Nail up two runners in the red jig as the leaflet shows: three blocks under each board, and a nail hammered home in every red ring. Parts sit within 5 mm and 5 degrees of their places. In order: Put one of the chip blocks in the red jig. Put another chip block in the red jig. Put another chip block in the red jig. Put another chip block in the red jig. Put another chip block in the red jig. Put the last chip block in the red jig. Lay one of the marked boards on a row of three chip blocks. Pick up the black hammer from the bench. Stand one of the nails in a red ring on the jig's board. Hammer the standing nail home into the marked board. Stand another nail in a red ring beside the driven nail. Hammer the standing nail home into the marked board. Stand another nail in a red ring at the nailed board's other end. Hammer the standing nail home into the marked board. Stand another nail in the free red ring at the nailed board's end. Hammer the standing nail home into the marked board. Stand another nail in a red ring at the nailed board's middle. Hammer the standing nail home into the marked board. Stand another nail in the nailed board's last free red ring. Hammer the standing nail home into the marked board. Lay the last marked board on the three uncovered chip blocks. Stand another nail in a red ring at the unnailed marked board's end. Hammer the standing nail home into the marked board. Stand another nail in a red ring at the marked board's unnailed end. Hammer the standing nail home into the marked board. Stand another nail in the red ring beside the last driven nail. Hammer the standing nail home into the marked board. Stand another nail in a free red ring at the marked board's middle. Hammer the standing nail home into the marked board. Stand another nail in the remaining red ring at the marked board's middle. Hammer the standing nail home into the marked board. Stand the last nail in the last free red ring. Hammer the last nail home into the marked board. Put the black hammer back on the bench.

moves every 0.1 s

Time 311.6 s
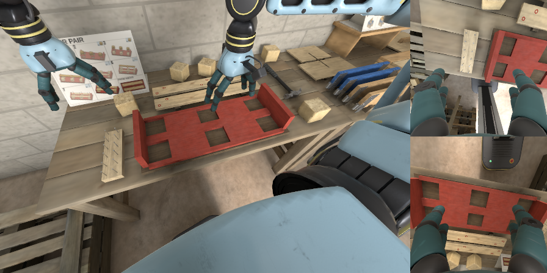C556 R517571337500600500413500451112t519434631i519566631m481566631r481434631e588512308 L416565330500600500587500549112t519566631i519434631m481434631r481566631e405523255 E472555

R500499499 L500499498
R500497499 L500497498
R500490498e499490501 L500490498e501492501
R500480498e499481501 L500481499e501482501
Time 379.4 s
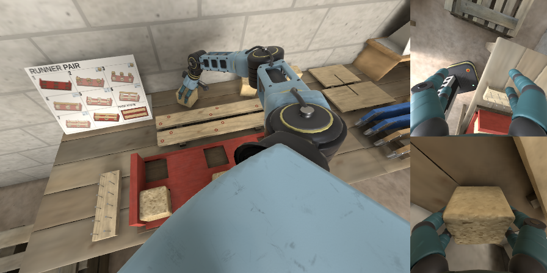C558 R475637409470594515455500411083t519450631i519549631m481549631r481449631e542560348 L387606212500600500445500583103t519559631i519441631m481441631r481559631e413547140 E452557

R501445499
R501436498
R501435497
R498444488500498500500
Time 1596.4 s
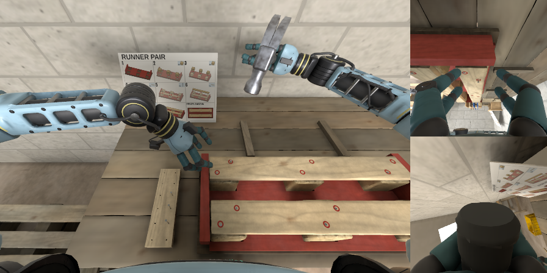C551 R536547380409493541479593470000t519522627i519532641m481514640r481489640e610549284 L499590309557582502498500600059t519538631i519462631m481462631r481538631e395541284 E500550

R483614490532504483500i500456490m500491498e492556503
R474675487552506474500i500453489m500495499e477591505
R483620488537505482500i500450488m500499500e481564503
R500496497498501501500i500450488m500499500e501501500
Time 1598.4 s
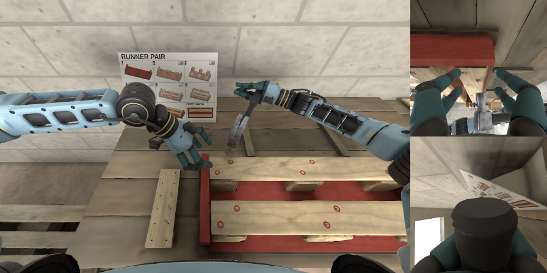C551 R534578378409497542493600494000t519521628i519530641m481517641r481490640e608562284 L498590309557582502498500600059t519538631i519462631m481462631r481538631e394541283 E500550

Ri500441480m500488498
R499498499495500501500i500439478m500487497
R498489497494500503500i500441480m500487497
R496474494495500505500i500439478
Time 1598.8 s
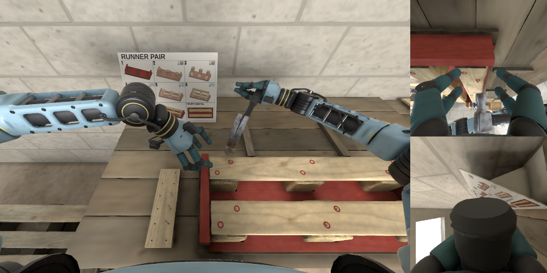C551 R534576378409496542492599493000t519521628i519530641m481511639r481490640e608561284 L498590309557582501498500600059t519538631i519462631m481462631r481538631e394541283 E500550

R500434496485499510500i500441480m500489497
R510383503466497518500i500439478e504446500 Le501501501
R510406503470497515500i500441480e502455501
R497505496497500500500i500439478m500489498e498500503
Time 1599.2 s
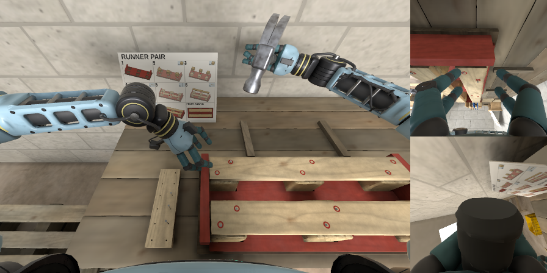C551 R536547379409493541479593469000t519521628i519530641m481505638r481490640e610549283 L498590309557582501498500600059t519538631i519462631m481462631r481538631e395542283 E500550

R482615489529503483500i500441480e491556504
R474672487549505474500i500439478m500498500e477589506
R483619489535504482500i500441480m500503501e481563504
R500497497497501501500i500439478m500504501e501499501
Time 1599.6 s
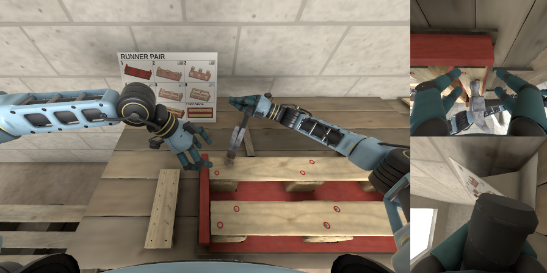C551 R529592375409493542498599513000t519521628i519531641m481505638r481488640e605571283 L498590309557582501498500600059t519538631i519462631m481462631r481538631e394542282 E500550

R515385505464498516500i500441480m500505501e518438499
R524327510447496525500i500439478e515411498
R517378505461497518500i500454488m500497499e507440499
R500498497496500500500i500459491m500497500e500498500
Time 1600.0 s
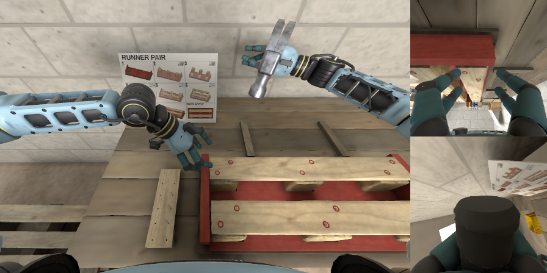C551 R536548379409493541479592468000t519522628i519531641m481514640r481489640e610549284 L499590309558582502498499600059t519538631i519462631m481462631r481538631e395542284 E500550

R483614490531503483500m500497500e491557504
R474672488551505475500i500453489m500496499e477588505
R482619489536505482500i500452489m500497499e482562502
R499497496498502501500i500448486m500493499e502497500
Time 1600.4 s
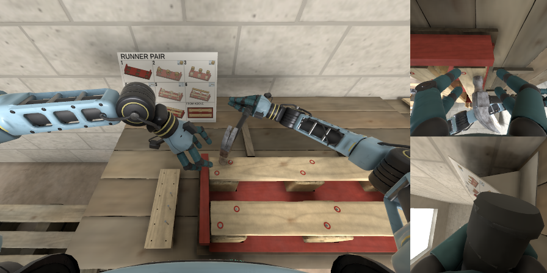C551 R529592375409493542498599513000t519523627i519532641m481512640r481489640e605571283 L498590309557582501498500600059t519538631i519462631m481462631r481538631e394541282 E500550

R516385504464498516500e519438497
R525328509447495525500i500443483m500499500e515412499 Le501501501
R518379505460496519500i500456490m500494499e506440501
R500498497495500500500i500458491e499499502
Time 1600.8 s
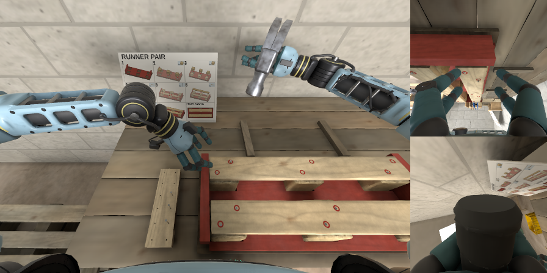C551 R536548379409493541478592468000t519522627i519532641m481515640r481489640e611549283 L498590309557582502498499600059t519538631i519462631m481462631r481538631e394542284 E500550

R482613490531503483500i500457491m500492499e491556504
R474671487551505474500i500452489e477589505
R482618489536505482500i500451489m500498500e482562502
R500496497498501501500i500447486m500494499e502498498
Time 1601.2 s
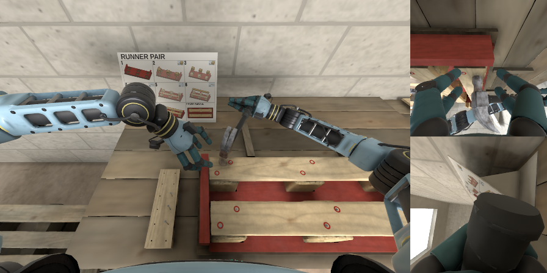C551 R529592375410493542499599513000t519523627i519533641m481511640r481489640e605571283 L498590309557582501498500600059t519538631i519462631m481462631r481538631e394542282 E500550

R516384505464498516500m500499500e518440499
R525327510447495525500i500442483m500501500e515411500 Le501502501
R517378505460496519500i500457491m500495499e507438499
R500498497495500501500i500460492m500492499e500495500
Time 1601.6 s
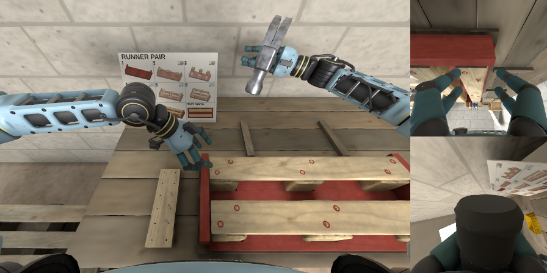C551 R536548378409493541479592468000t519522627i519532641m481516641r481489640e611549283 L498590309557582502498499600059t519538631i519462631m481462631r481538631e394542284 E500550

R482613490531504483500i500457491m500493499
R474671487551505474500i500454490m500494499e477589505
R482618489536504482500i500451489m500497499e481563502
R500497497498501501500m500498500e501499500
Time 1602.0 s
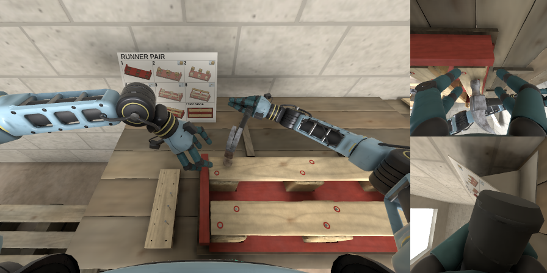C551 R529592375409493542498599512000t519523627i519533641m481511640r481489640e605571283 L498590309557582501498500600059t519538631i519462631m481462631r481538631e394542282 E500550

R516385505464498516500i500446486m500498499e518441499
R525328509448496525500i500444484e516412498 Le501501501
R517379505461497518500i500454490m500494499e507439500
R500498497496500500500i500458492m500490499e500496500
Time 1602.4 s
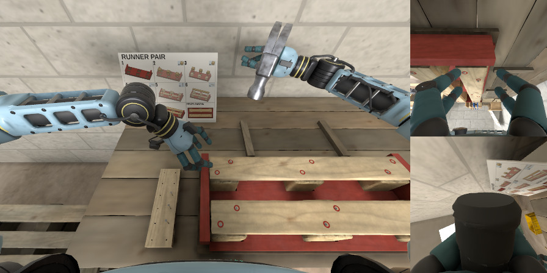C551 R535549378409492541479593470000t519522628i519532641m481515640r481489640e611549283 L498590309557582502498500600059t519538631i519462631m481462631r481538631e394542284 E500550

R483613490531503483500i500456491m500491499e491555504
R474671487551505475500i500452489m500496499e477588505
R482617489536505482500i500450488e482563502
R499495497497501501500i500448487m500496499e502498498
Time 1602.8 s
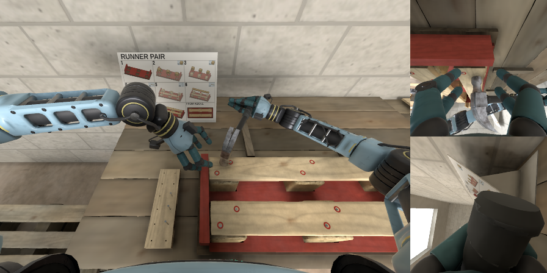C551 R529592374410493542499599513000t519523627i519533641m481510639r481489640e605571283 L498590309557582501498500600059t519538631i519462631m481462631r481538631e394542282 E500550

R516384505464498516500i500445485e519439497
R525328510447495525500i500443483m500501500e515411499 Le501501501
R518379505461496519500i500450487m500494499e507437499
R500497497495500501500i500455490m500491499e499500501
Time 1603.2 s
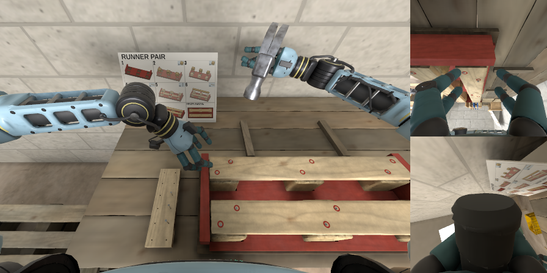C551 R536548378409493541478592468000t519522628i519532641m481513640r481489640e611549283 L498590309557582502498500600059t519538631i519462631m481462631r481538631e394542284 E500550

R483611490531503483500i500453489m500492499e491555504
R474671487551505474500i500450487m500497500e477588505
R482617489536504482500i500447486m500501500e481561503
R499496497497501501500i500446484e501500500
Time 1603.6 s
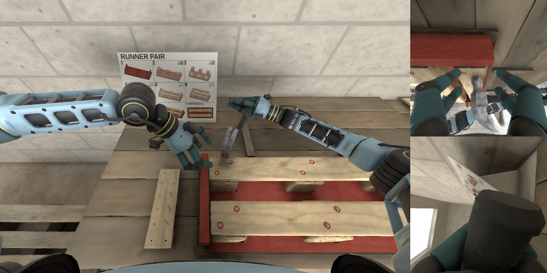C551 R529592374409493542498599513000t519522627i519532641m481511640r481489640e605571283 L498590309557582501498500600059t519538631i519462631m481462631r481538631e394542282 E500550

R512426502475499510500i500443483e515459498
R514444503476499507500i500441481m500501500e511465500
R509490502486500502500i500440480m500497500e501486504
R504512502i500439478m500496499e497499505
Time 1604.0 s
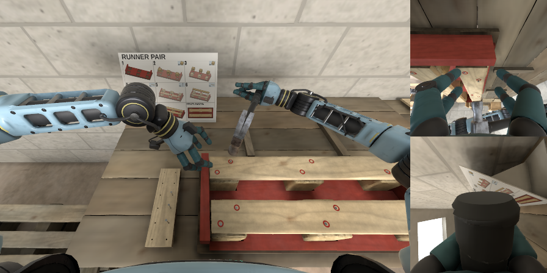C551 R533578377409497542492599491000t519522628i519531641m481519641r481489640e609562283 L498590309557582502498500600059t519538631i519462631m481462631r481538631e394542284 E500550

Ri500438478e498499503
R499499499m500492499
Rt501532467i500440480m500491498
Ri500439478m500490498
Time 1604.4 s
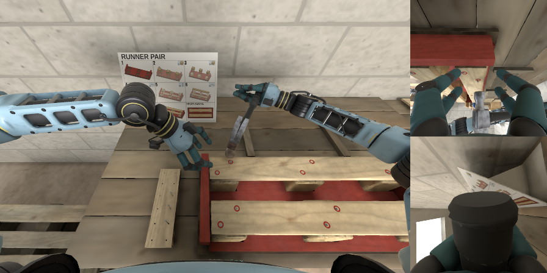C551 R533579376409496542492599492000t519521628i519530641m481517640r481489640e609562283 L498590309557582502498500600059t519538631i519462631m481462631r481538631e394542283 E500550

Rm500490498 L500499499501502500500t500497500i500504500m500504500r500496500
Rm500490498 L501497501502504500500t500488499i500517498m500517498r500483498
Rm500490498 L503495503505509499500t500497500i500505500m500505500r500495500
Rt500532467 L506492505508514498500t500486498i500520496m500520496r500480496
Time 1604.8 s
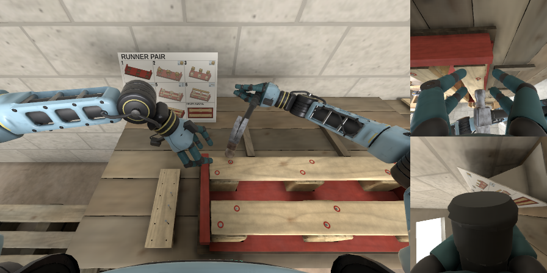C551 R533579376409496542493599492000t519521628i519530641m481512639r481489640e609562283 L499589310558582500505496600043t519531631i519472630m481471630r481529631e395542284 E500550

L507490506510517498500t500503501i500495501m500495501r500504501
Rm500491499 L508489507511519497500r500506501
L508489508511519497500t500507501
Rm500490498 L508489508511520497500
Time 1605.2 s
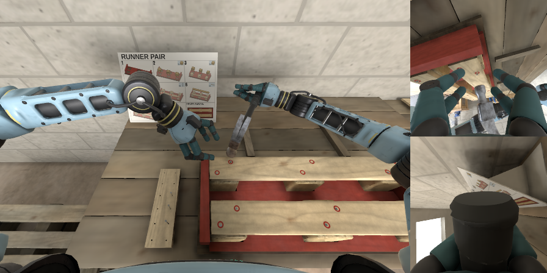C551 R533579376409496542492599492000t519521628i519530641m481513640r481489640e609562283 L502585313560580497527483595048t519533631i519468631m481468631r481531631e397543286 E500550

Rt499532466m500488497 L508489508511519498500
L508488507511519498500
Rm500488497 L508489507511519498500
L508488508511520497500
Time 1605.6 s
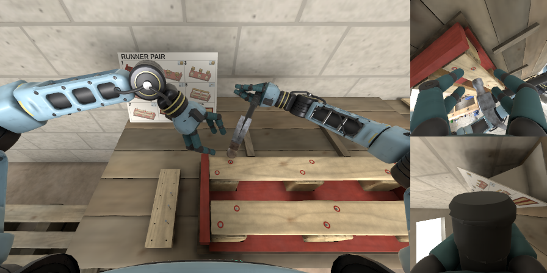C551 R533579376409496542492599492000t518521628i519530641m481509639r481489640e609562283 L505582316560580493548471583050t519533631i519467631m481467631r481532631e401544289 E500550

Rt500532465 L508489508511520497500
Rm500491498 L509488508511520497500
L509489507511519497500
Rm500492498 L509488507511519497500
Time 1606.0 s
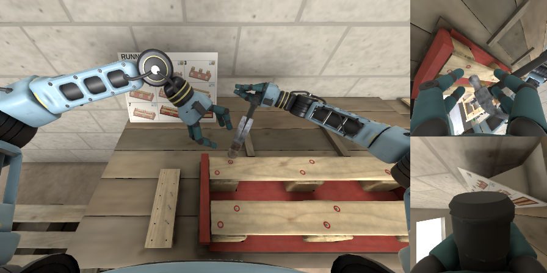C551 R533579376409496542492599492000t518521628i519530641m481509640r481489640e609562283 L508578319561579489565459564050t519533631i519467631m481467631r481533631e406544292 E500550

L508488507511519497500
L508488507511519497500e516496508
Rt500532466 L508489507511520498500e517496508
L508489508512519498500
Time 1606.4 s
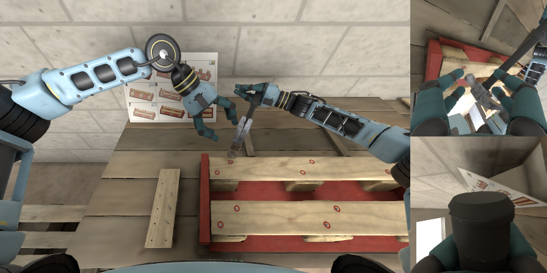C551 R533579376409496542492599492000t518521628i519530641m481509639r481489640e609562283 L511574322559579484577450541050t519533631i519467631m481467631r481533631e411544295 E500550

Rm500493499 L508489507512520497500
L508488507511519497500
Rm500493498 L508488507511519497500
Rm500493499 L508488508511519498500
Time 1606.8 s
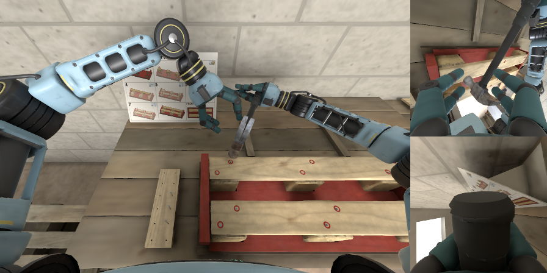C551 R533579376409496542492599492000t518521628i519530641m481513640r481489640e609562283 L514570325558580481582444514050t519533631i519467631m481467631r481533631e417543298 E500550

Rm500493499 L508489508511519498500
L508489507511520497500
Rm500491498 L508488507511519497500
L508488507511519497500
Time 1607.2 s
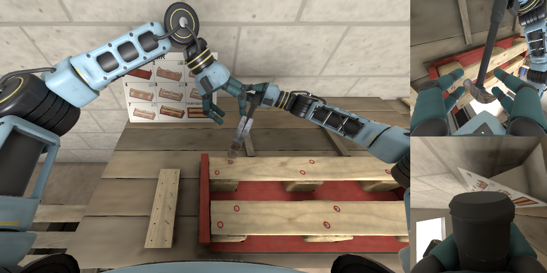C551 R533579376409496542492599492000t518521628i519530641m481513640r481489640e609562283 L517566328555581478580442487050t519533631i519467631m481467631r481533631e424542300 E500550

R496493497496498499500 L510493505511518498500
R491484495499495498500m500488497 L514503502509515498500
R489480494499494497500 L513508499506511499500
L508507498503505499500
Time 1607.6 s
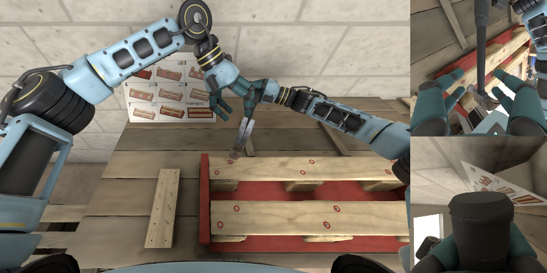C551 R531574375407498538496600495000t518521628i519530641m481509639r481489640e608560284 L522567330552582476575443468050t519533631i519467631m481467631r481533631e431542302 E500550

Rm500490498
R497497498t501532466
Rm500491498
L499499498
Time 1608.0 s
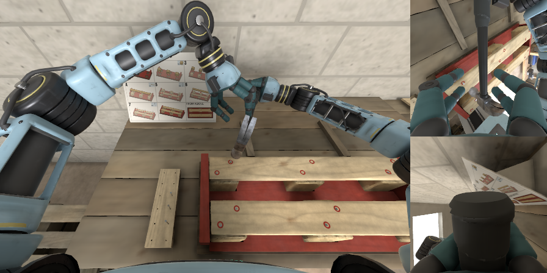C551 R530574375407498537496600495000t519521628i519530641m481511640r481489640e608559284 L522567330552582477575443467050t519533631i519467631m481467631r481533631e432542302 E500550

L501501498t500495500i500505500m500505500r500495500
L504504497
Rm500492498 L509510495500499500500t500495500i500505500m500505500r500495500
Rt500532467 L514516493500497500500t500498500i500502500m500502500r500498500
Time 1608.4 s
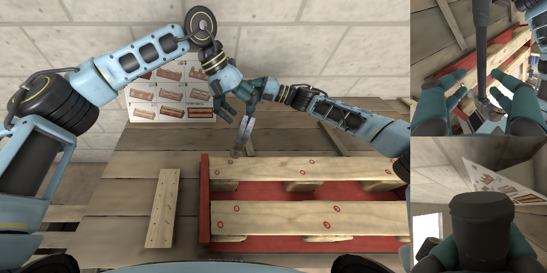C551 R530574375407498537496600495000t519521628i519530641m481510640r481489640e608559284 L525569329552582477575443468040t519528631i519472631m481471631r481528631e433543302 E500550

L514516493t500493498i500511497m500511497r500489497
L509511495t500497500i500503500m500503500r500497500
Lt500492498i500511497m500512497r500489497
Rt499533466i500441480 Lt500501501i500498501m500498501r500502501
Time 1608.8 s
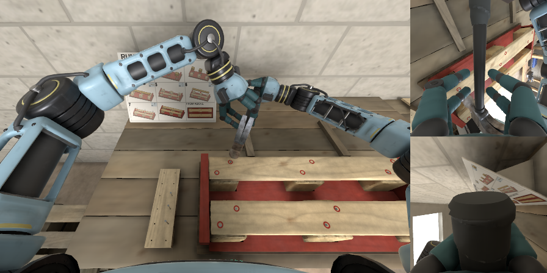C551 R530574375407498537496600495000t519521628i519530641m481510639r481489640e608559284 L528573328553582478576443469026t519522630i519480630m481480630r481520630e434545302 E500550

Ri500440478 Lr500503501
hold
L500499498
Ri500441480 L501500497
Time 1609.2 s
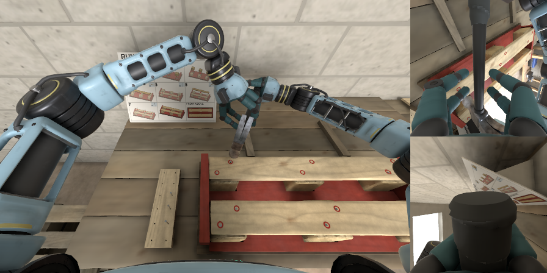C551 R530574375407498537496600495000t518521628i519530641m481510640r481489640e608559284 L528573328553582478576443469033t519525631i519476631m481475631r481524631e434545302 E500550

Ri500440478m500493498 L502500497t500495500i500505500m500505500r500495500
Ri500441480
Rt500532466i500440478 Lt500494500i500505500m500505500r500495500
Rm500492498 Lt500494500i500505500m500505500r500495500
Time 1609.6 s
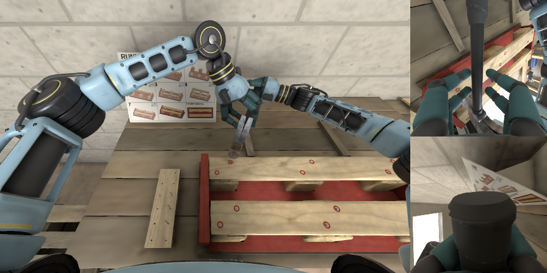C551 R530574375407498537496600495000t518521628i519530641m481509639r481489640e608559284 L529574328553582478576443469023t519519631i519480631m481480631r481519631e435545302 E500550

Rm500493499 Lt500494500i500499500m500505500r500495500
Rt500533465 Lt500494500i500499500m500505500r500495500
Lt500497500m500501500r500495500
Rm500492498 Lt500495498i500507498m500507498r500494498
Rm500489497 Lt500486493i500522491m500523489r500480490
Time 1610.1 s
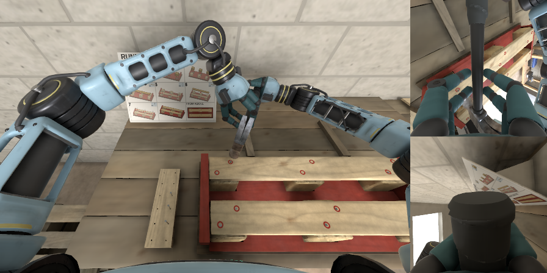C551 R530574375407498537496600496000t518521628i519530641m481513640r481489640e608559284 L529573328553582478576443469017t519514632i519481631m481482632r481515631e435545302 E500550

Lt500478488i500534482m500536479r500468481
Lt500476486i500536478m500539475r500465477
Rm500491498 Li500536479m500538476r500467479
Rm500493499
Rm500494499
Rt501533465
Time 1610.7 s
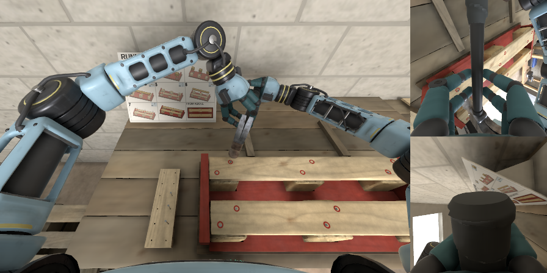C551 R530574375407498537496600495000t519521628i519530641m481511640r481489640e608559284 L529574327553582478576443469013t519512630i519483630m481484631r481513630e435545302 E500550

hold
R500499498500499500500t500507495i500485499m500503500r500497500
Rt500485507i500499500m500515501r500483501
R499500498t500457512i500514497m500532499r500463498
Rt500432507i500532492m500546493r500456494
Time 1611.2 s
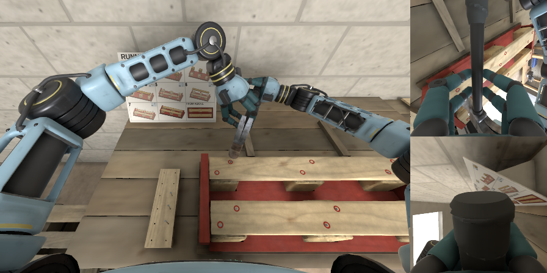C551 R530574375407497537496600497011t519505636i519531641m481525641r481474641e608560284 L529574328553582478576443469012t519512630i519483630m481483631r481512630e435545302 E500550

Rt500430496i500535490m500535493r500461491
Rt500455492i500524492
Ri500512495m500514494r500486495
Rt500493496
